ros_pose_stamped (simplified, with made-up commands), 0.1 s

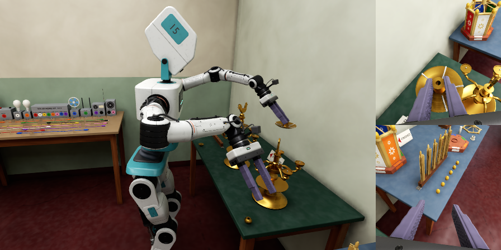R 473 -508 295, 43 -56 -71, -79 -61 0, 59. L 696 -17 388, 59 -38 -71, -54 -84 0, 23. Base. Camera 248 -1112 741, -5 94 -34, 100 6 2
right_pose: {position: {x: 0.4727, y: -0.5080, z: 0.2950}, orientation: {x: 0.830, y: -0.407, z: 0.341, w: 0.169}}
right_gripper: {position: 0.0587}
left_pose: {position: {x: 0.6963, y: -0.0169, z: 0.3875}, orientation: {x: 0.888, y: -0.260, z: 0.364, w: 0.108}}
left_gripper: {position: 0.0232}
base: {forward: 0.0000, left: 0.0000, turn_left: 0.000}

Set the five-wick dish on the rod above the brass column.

right_pose: {position: {x: 0.4726, y: -0.5079, z: 0.2951}, orientation: {x: 0.830, y: -0.407, z: 0.342, w: 0.168}}
left_pose: {position: {x: 0.6806, y: -0.0660, z: 0.3945}, orientation: {x: 0.880, y: -0.282, z: 0.363, w: 0.121}}
left_gripper: {position: 0.0000}
base: {forward: 0.0000, left: 0.0001, turn_left: 0.000}
